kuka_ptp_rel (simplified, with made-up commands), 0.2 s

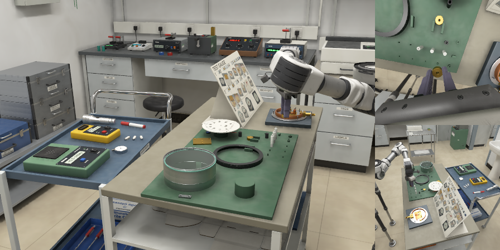R joints -52 108 76 138 68 87 -112, 526 -110 130, 0 1 -100, 42 -91 -1, 24. Torso joints 615. Base. Camera 341 1399 632, 34 -87 -35, -93 -36 -2

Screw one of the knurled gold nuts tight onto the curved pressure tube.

PTP_REL {A1 9.89, A2 0.87, A3 2.23, A4 -2.64, A5 0.54, A6 -0.93, A7 -8.42}
GRIP(0.5)
